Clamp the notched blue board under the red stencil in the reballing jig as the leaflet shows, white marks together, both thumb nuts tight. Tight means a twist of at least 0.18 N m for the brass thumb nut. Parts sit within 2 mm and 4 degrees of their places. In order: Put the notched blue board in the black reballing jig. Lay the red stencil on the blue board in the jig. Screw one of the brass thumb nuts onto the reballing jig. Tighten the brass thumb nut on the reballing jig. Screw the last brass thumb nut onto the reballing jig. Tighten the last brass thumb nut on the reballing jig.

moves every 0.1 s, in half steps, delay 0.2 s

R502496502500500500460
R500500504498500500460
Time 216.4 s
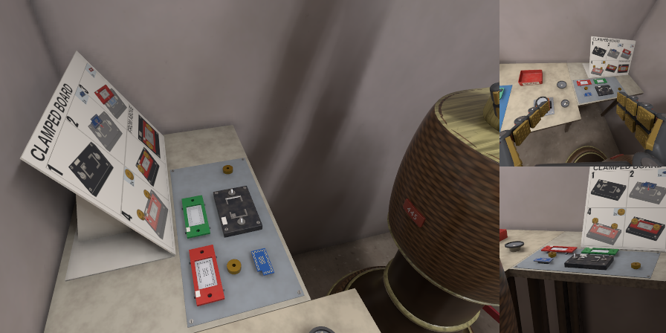C539 R562545304422561514499477597132e625423362

R494504508496502500460
R479518515492506502500
R461536524484512503500
R441558532474518503460
R426572541468522505460
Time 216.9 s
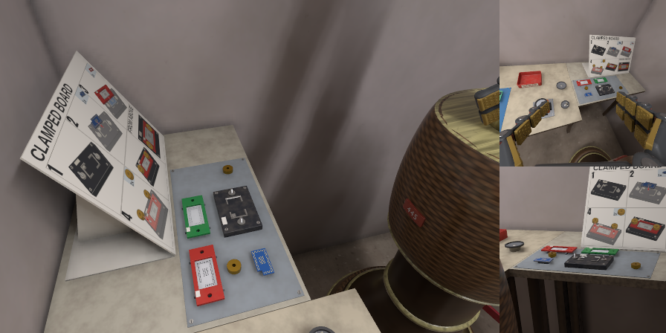C539 R559548306422561514502481598128e624424362

R418578547464526505460
R416582549464526505460
R416582549462526504460
R416582549462526504460
R416580549462526504460
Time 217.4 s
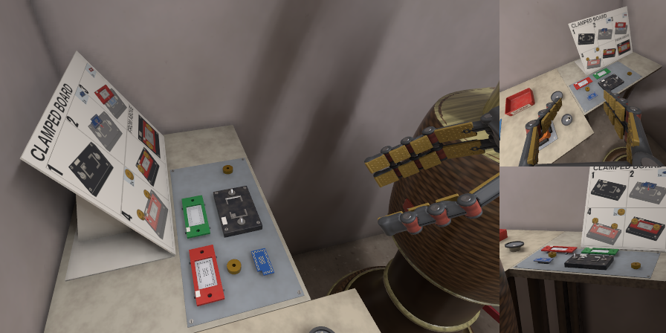C539 R538568316423563513525510596085e617432352

R418582547462528500466
R426578541462530492500
R439570534463530483500
R457560524467530473500
R471548515469530463500
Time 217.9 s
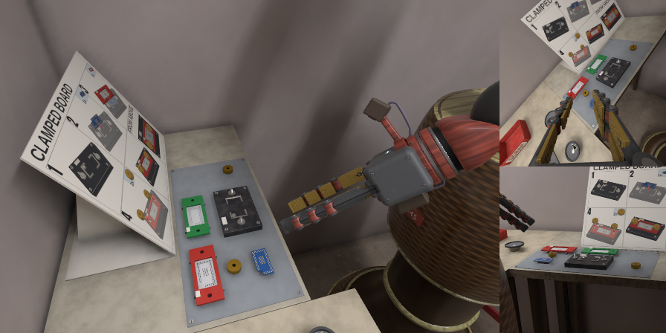C539 R516591327428569510549539578039e602448348

R482538507476528461500
R488528504481524465500
R492524504485520469500
R492520504487518473500e426494487
R494518504491516478500
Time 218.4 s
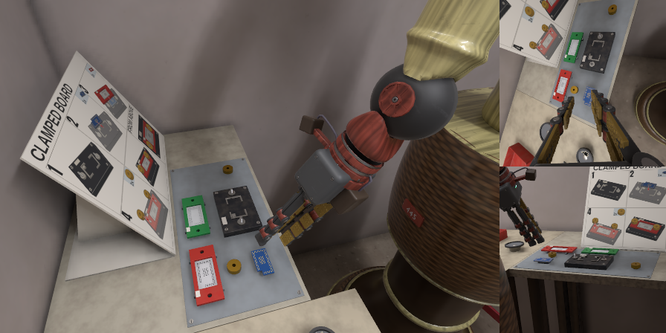C539 R509602329456589508578534553037e584447346

R496514504493516480500
R498516504493514480500
R494516504493514482500
R492516504495516482500
R494514506495516480500
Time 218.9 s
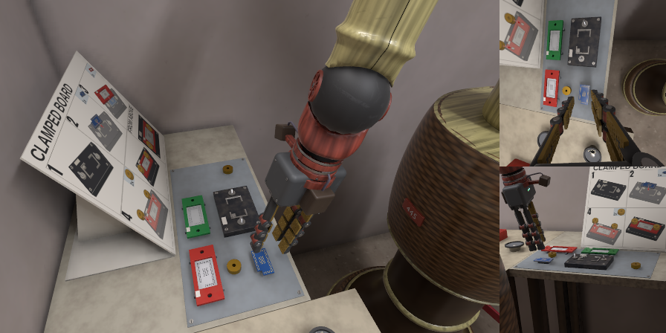C539 R508608330476597505590520538037e564444342

R496514502495514480500
R498508500497510486500
R500502500496506492500
R500498500
hold
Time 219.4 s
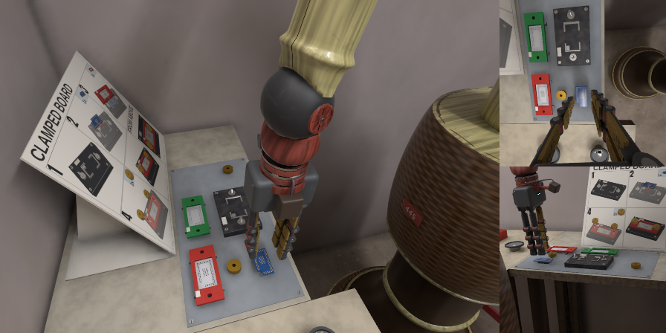C539 R506612330492600504596506527037e552446342

hold
hold
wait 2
R502494506
hold
R502494504
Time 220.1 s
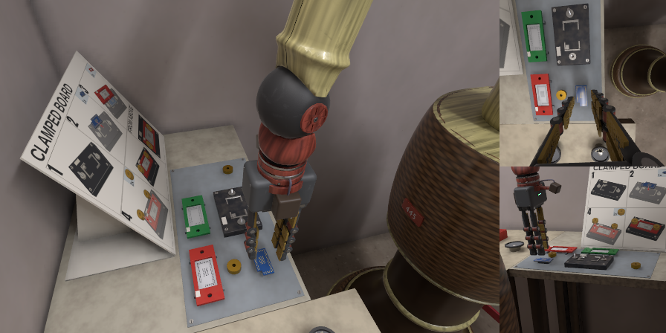C539 R506612330493600503596506526037e551447342

hold
hold
R496502500500500496500
R492510496500498490500
R494516496500498490500
R498522500
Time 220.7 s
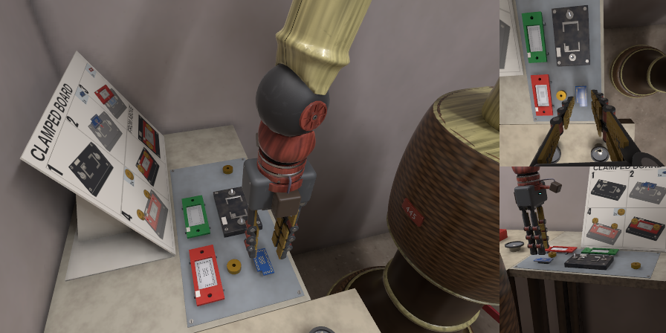C539 R506612330494600503596505526037e551447342

R502522502
R504522502
R502514502
R500508502
R500502502
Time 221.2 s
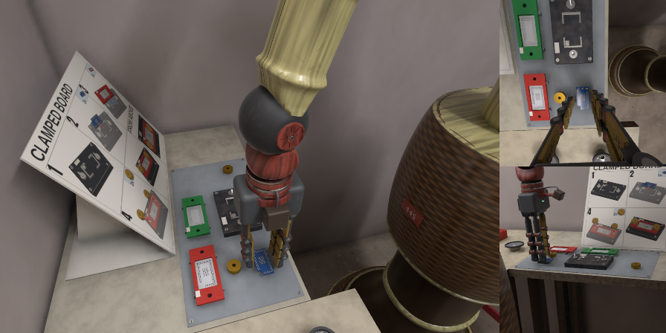C539 R505618329499600503596500527037e546452341

hold
hold
R500496502500500500489
hold
hold
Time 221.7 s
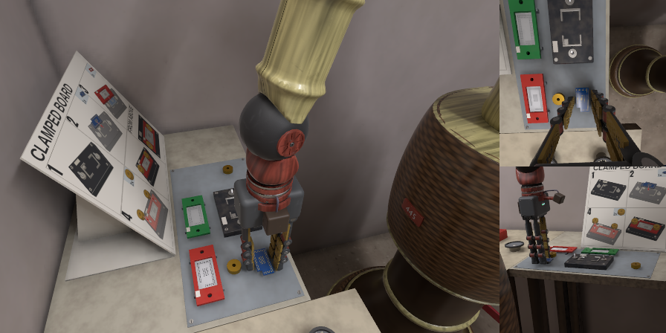C539 R505619329499600503596500527037e545454341

R502496502
hold
hold
hold
hold
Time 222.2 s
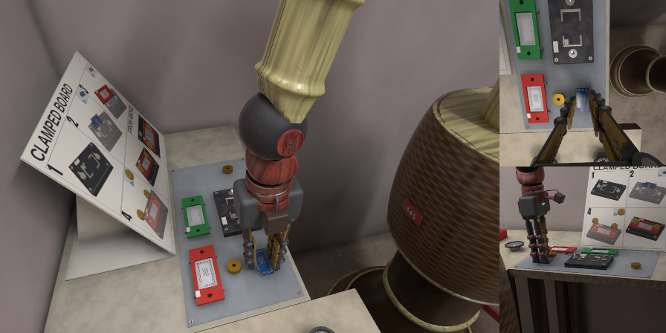C539 R505619329499600504596500527028e545454341

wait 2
R502488502
R502478502
R500462506
R497452514
R489458536498500498500
R480476559498500496500
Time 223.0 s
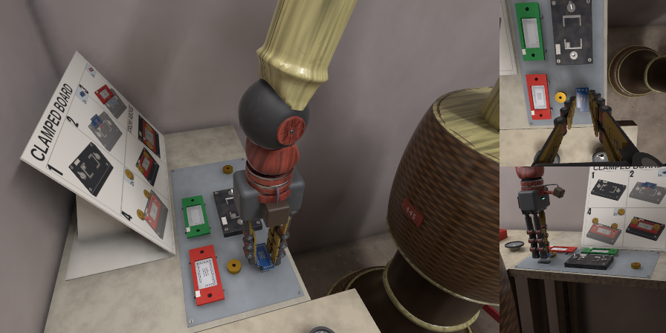C539 R504614330499600503596500527028e547451342

R469490583498502494500
R464496599498500494500
R462498603500500494500
R466498595500500494500
R475504571500500496500
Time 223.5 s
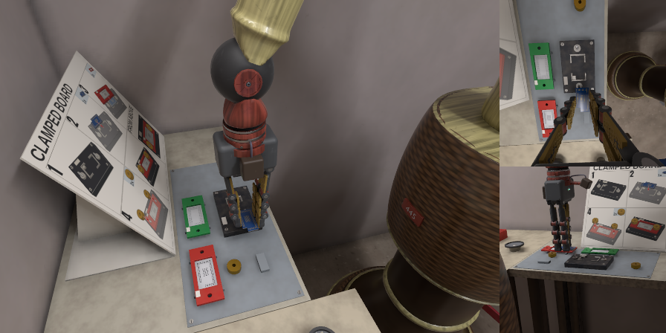C539 R497610349503600501596497527028e546448354

R486512547500500498500
R493514522
R500512506
hold
hold
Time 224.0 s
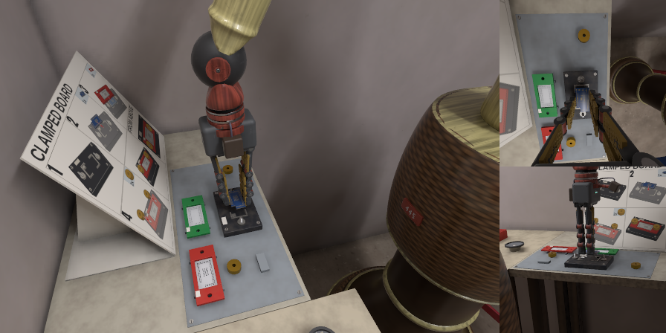C539 R491613362506600501596494527028e541453364

hold
hold
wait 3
R502498498
hold
hold
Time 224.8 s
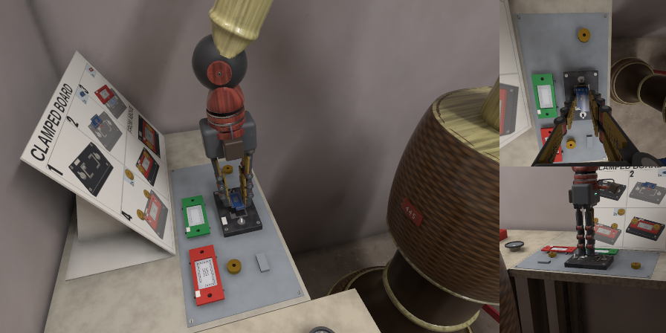C539 R491613362506600501596494527028e541453364

hold
R502500500
R502504500
R500508500
R500510500
R502510500
R502506500
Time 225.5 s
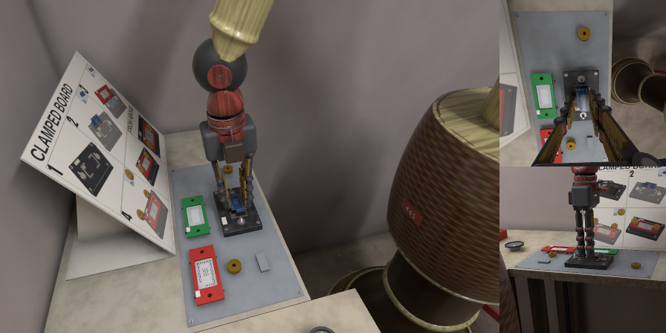C539 R491615362506600501596494527028e540454364

R502502500
R502500500
hold
R502498500500500500507
hold
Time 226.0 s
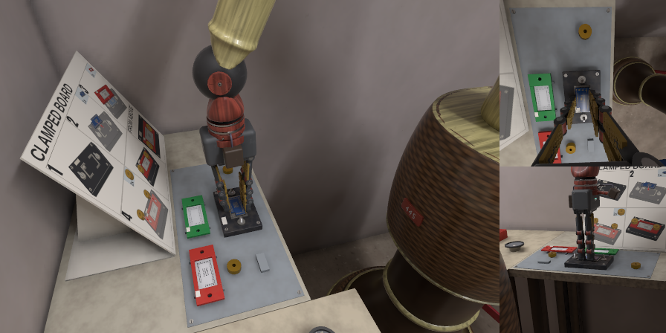C539 R491617362506600501596494527028e539456364

hold
hold
hold
hold
hold
hold
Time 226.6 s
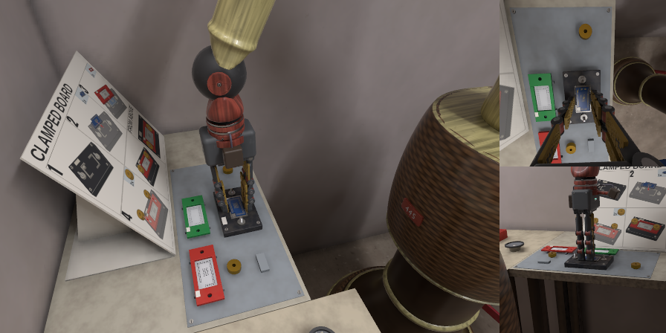C539 R491617362506600501596494527035e538456364

R502488500
R502478500500502500520
R498470494500516500500
R496468488500532500500
R491476480502556502500
R489490472504578502500
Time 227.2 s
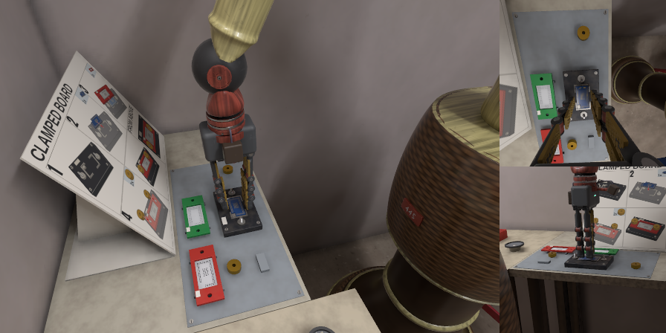C539 R491614361506600501597494522035e540454364

R489498468504590502500
R487498465504594502500
R487496465504596502500
R489496466504596502500
R489498468502596502500
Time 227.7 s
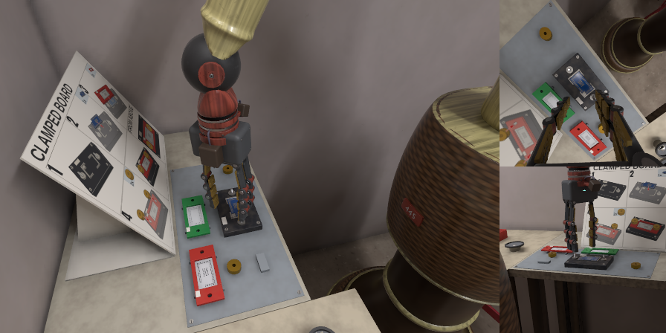C539 R488611354505600501589496455055e541453359

R487498467502596502500
R487496467502596502500
R487496465502596504500
R487496465502596504500
R487496465500596502500
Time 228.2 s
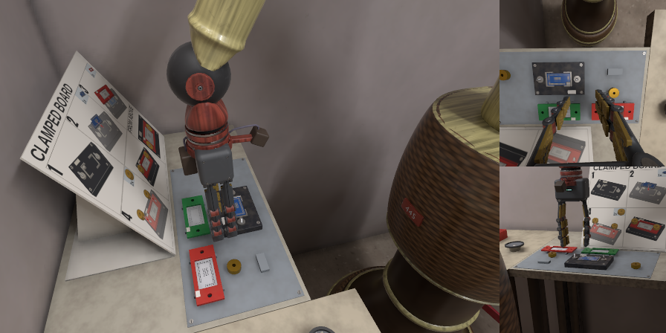C539 R484611344504600501522500402055e541455354

R487496467500596502500
R487498467500596502500
R489498468500596502500
R489498468500592502500
R489502474498578502500
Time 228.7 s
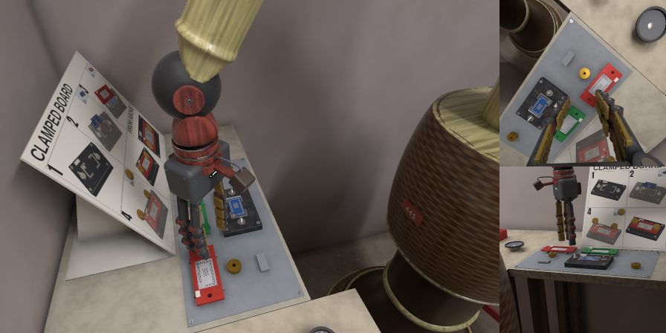C539 R481611335502600500438501421055e540457349

R493510482498558502500
R496512492498534502500
R500512498500514502500
hold
hold
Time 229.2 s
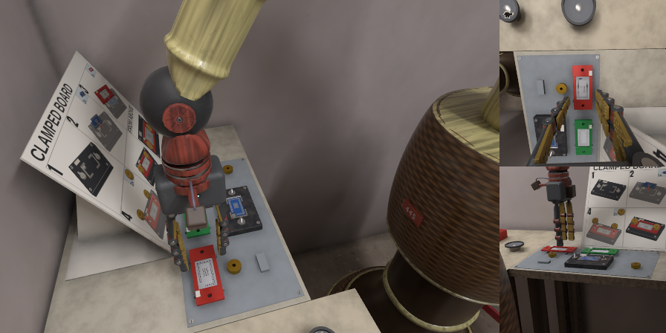C539 R478613328501600499404500472055e539460345

hold
R502498502
hold
hold
hold
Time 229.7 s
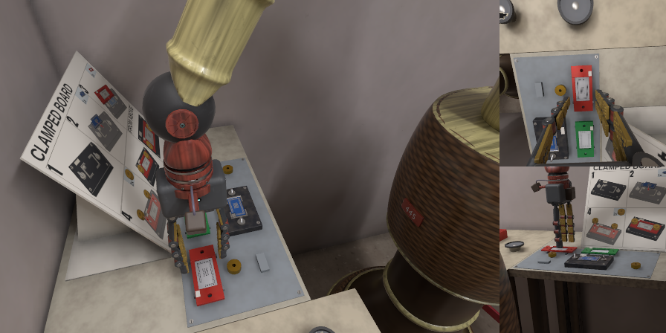C539 R478615328500600500404500473055e538460345

R502496504
hold
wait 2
R500502502
R502508502
R502516502
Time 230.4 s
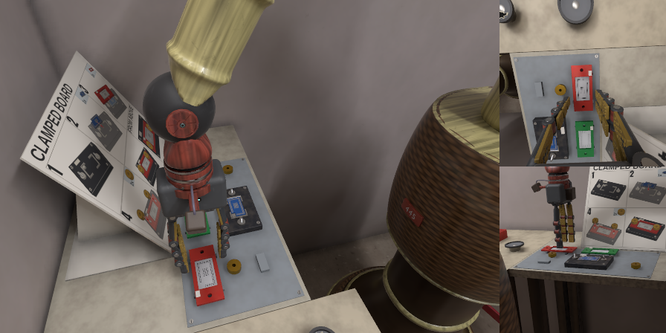C539 R478615329500600500404500473055e538460345

R502518502498500500500
R502512502
R502504504
hold
hold
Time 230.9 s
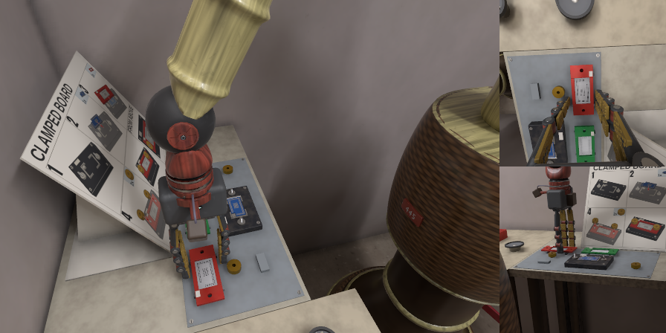C539 R478619329500600499404500473055e536463345

R502496500500500500487
hold
hold
hold
hold
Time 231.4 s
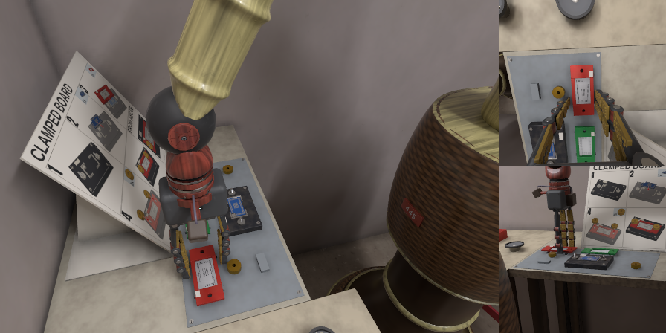C539 R478619329500600499404500473055e536463345

hold
R504498504
hold
R500498502500500500495
hold
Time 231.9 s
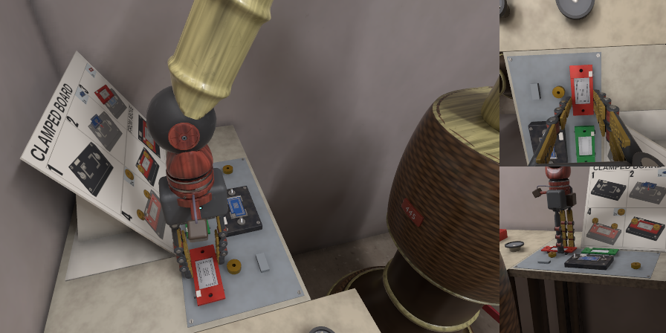C539 R478619329500600499404500473045e536463345

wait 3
R502498502
hold
hold
R502490502
R502478504
R502460506
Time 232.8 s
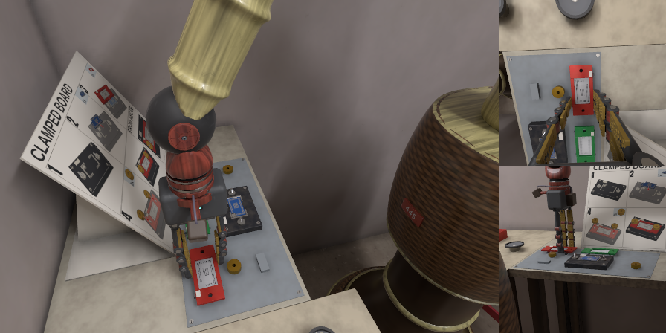C539 R478619329500600499404500473045e536463345

R506450512
R513458535
R520474561
R529490587
R532496601
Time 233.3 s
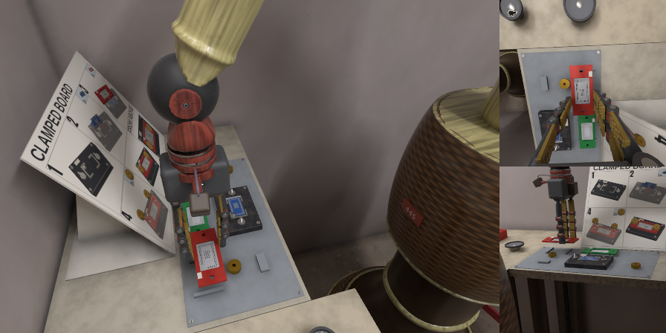C539 R480610333500600499404500473045e541457348

R536498605498500500500
R536498602
R531500589
R523506569
R514508541
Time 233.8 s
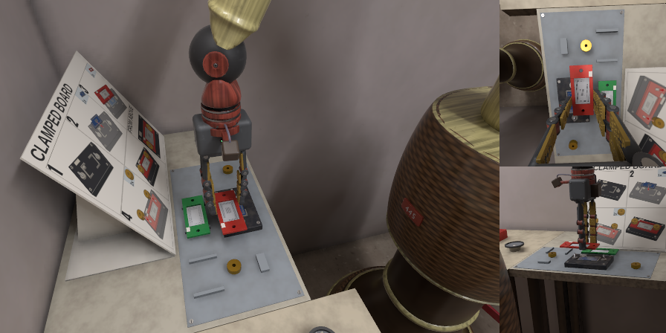C539 R488610359500600497404499473045e543451363

R507508516
R502504502
hold
R502496500
hold
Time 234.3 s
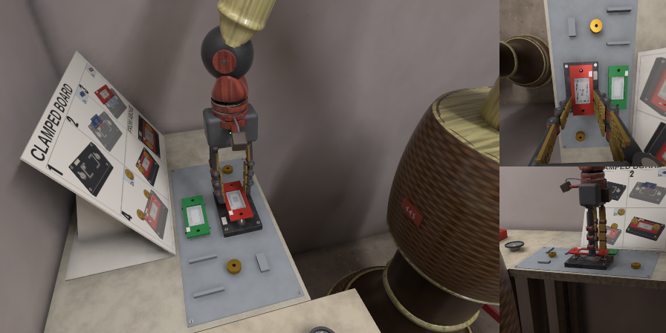C539 R490612367500600498404500473045e543452369

hold
hold
R502496498
hold
hold
hold
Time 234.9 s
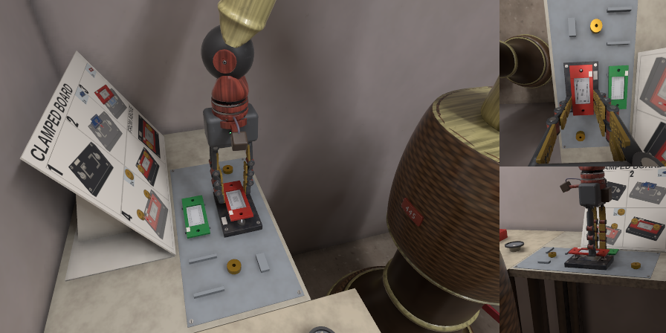C539 R490612367500600498404499473045e543452369

R502498500
R502502500
R502506500
R502508500
R504512500
R504514500
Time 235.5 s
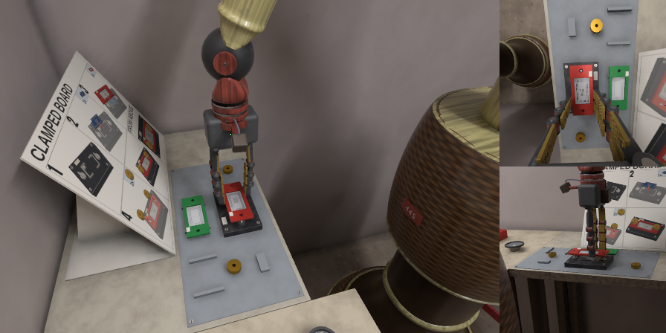C539 R490613367500600498404499473045e542453368

R502512500
R502506500
hold
hold
R502500500500500500510
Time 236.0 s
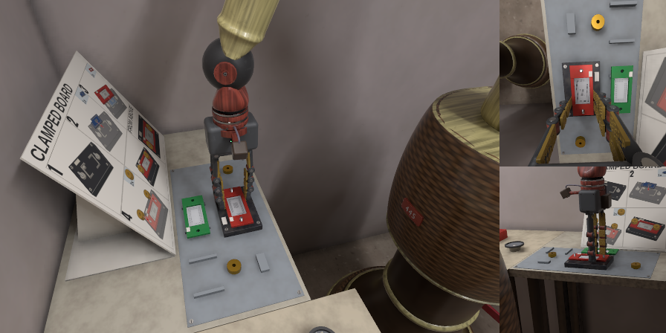C539 R490616367500600498404500473045e540455368

R502500500500500500509
hold
hold
hold
hold
R502490500
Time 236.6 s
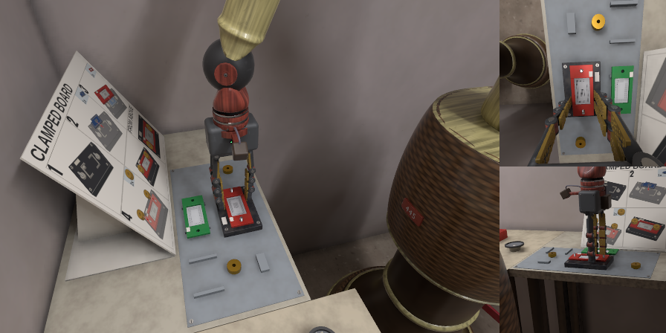C539 R490617367500600498404500473052e540455368

R502482500
R502470494500494500480
R503462486500484500500
R503466466500464500500
R504480444502438500500
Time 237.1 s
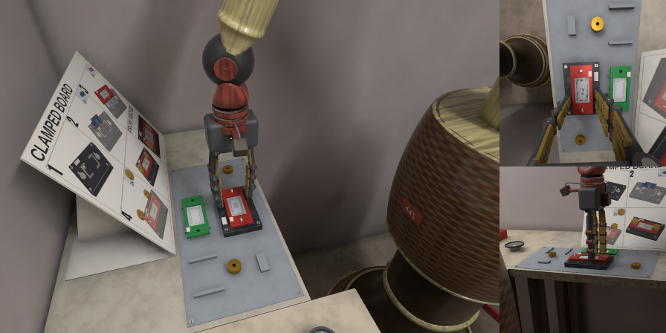C539 R490614366500600498404499472051e542453368

R505494426502418500500
R503498416502408500500
R505498414500404500500
R505496414500404502500
R505496418500406502500
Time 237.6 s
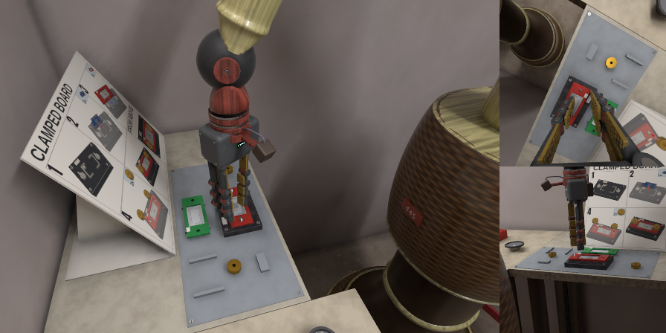C539 R491610351501600499436500423034e545451358

R503496422500410500500
R505504436500426500500
R504518458498450500500
R503524480498474500500
R500520496
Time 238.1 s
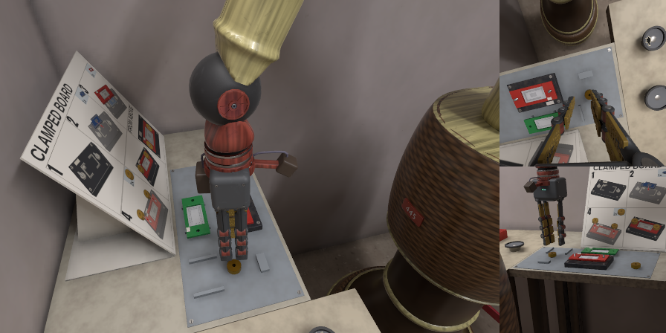C539 R492610330500600501512501401035e546452345

R502510502
hold
R502498502500500500500
hold
hold
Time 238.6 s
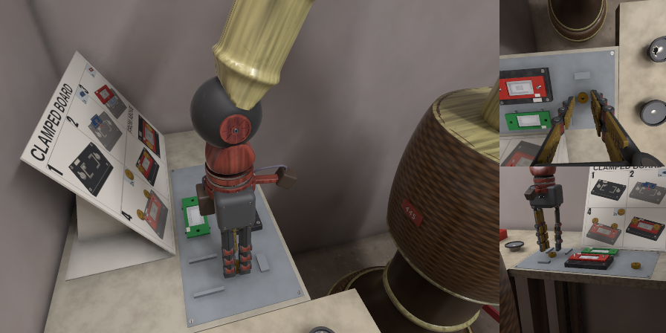C539 R492615327500600500524500403034e544455343

hold
hold
R502496504
hold
hold
hold
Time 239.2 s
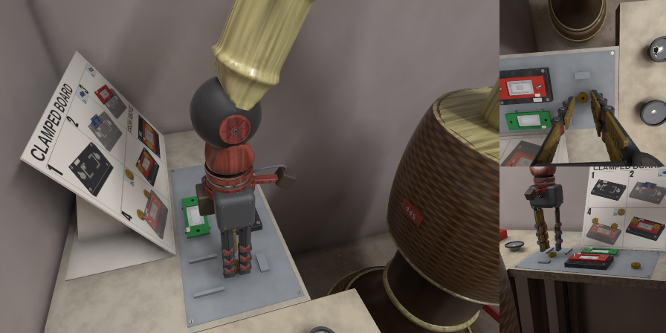C539 R492615327500600501524500403034e544456343

R502502502
R500508502
R500512502
R500514502
R500510502
R500504502
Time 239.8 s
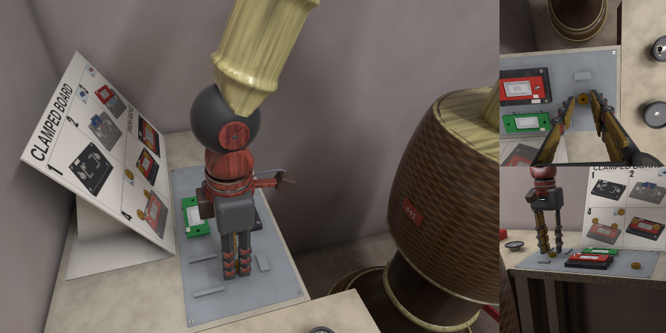C539 R492618327500600501524500403035e543457343

hold
R502498502500500500486
hold
hold
hold
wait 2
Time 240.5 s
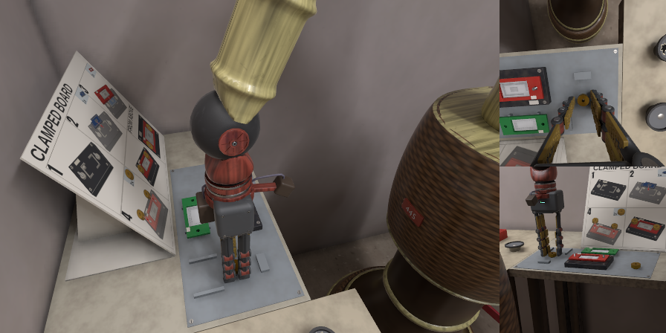C539 R492619327500600501524501403034e542459343

hold
hold
R502496502500500500496
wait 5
R502488502
R502478502
R500458504498498502500
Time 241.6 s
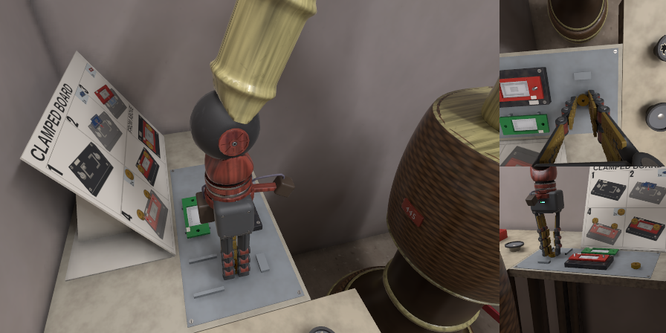C539 R492619327501600501524501403024e542459342

R502446510498492500500
R505452526500476500500
R508472546500456498500
R509488568500432498500
R509496584500416500500
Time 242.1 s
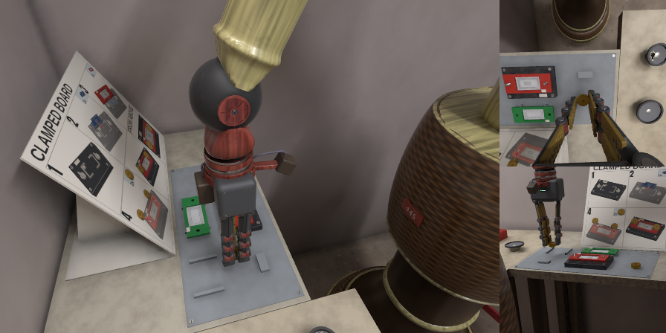C539 R492611328500600500528500404024e547452346

R513500585502416500500
R511500572502426500500
R508504546502450500500
R505508522502474500500
R504504508502490500500
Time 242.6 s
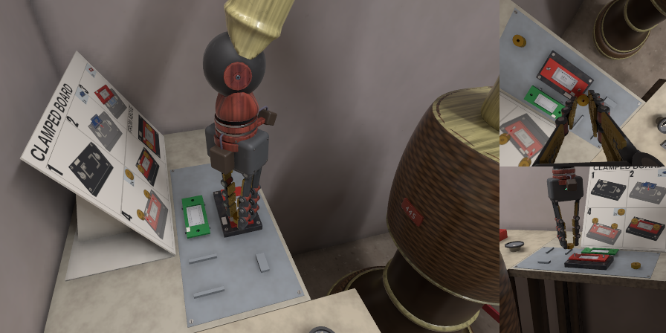C539 R494609349500600500584500446024e547449357

hold
R502496500
hold
hold
hold
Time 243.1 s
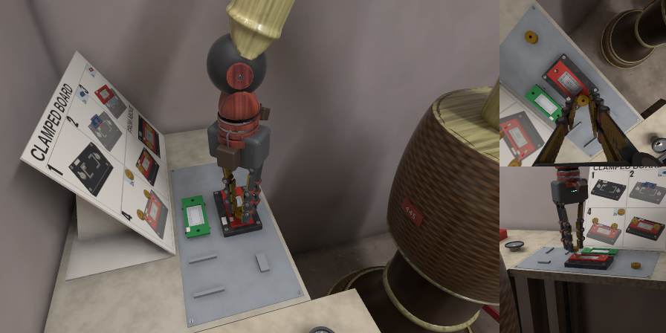C539 R494610352500600501590500456024e546450358

R500500502
R500502502
R500504502
R502506500
R502506500
hold
